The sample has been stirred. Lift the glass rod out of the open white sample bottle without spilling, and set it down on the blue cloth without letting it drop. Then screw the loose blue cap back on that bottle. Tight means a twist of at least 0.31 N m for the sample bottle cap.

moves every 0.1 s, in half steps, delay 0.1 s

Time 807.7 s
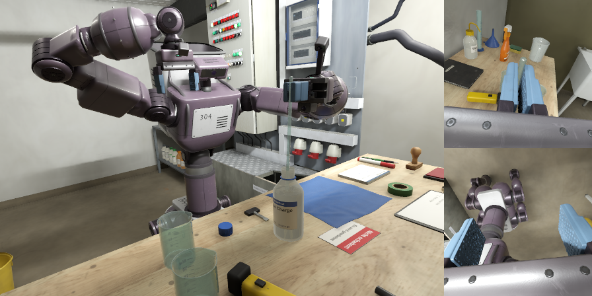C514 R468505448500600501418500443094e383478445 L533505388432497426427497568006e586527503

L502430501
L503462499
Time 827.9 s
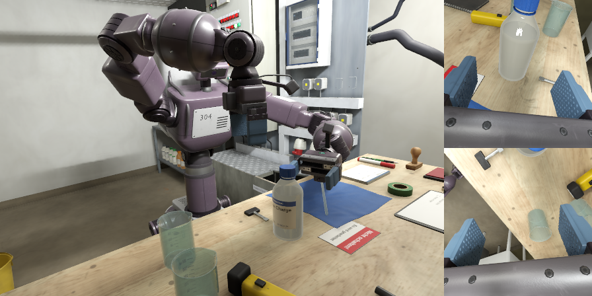C514 R513531394500600500528500404094e437469434 L548563406433518428426500568094e601553524

done
